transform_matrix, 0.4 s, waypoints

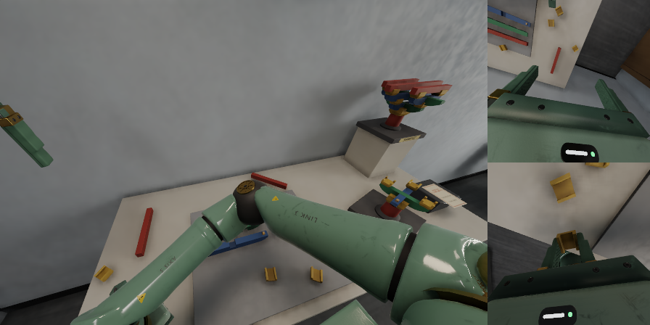R 254 133 56, 1 -1 -100, 52 -85 1, 31. L 471 250 440, 0 0 -100, 0 100 0, 110. Base. Head -23 38. Camera 141 -33 600, 73 -31 -62, -39 -92 0
right matrix: 0.854 0.520 0.010 0.254 0.520 -0.854 -0.006 0.133 0.006 0.010 -1.000 0.056; gripper: 0.031
left matrix: -1.000 -0.002 -0.003 0.471 -0.002 1.000 -0.001 0.250 0.003 -0.001 -1.000 0.440; gripper: 0.110
base: 0.000 0.000 0.000
head: -0.400 0.662

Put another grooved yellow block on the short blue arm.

right matrix: 0.967 0.253 0.004 0.293 0.253 -0.967 -0.013 0.026 0.000 0.014 -1.000 0.140; gripper: 0.021
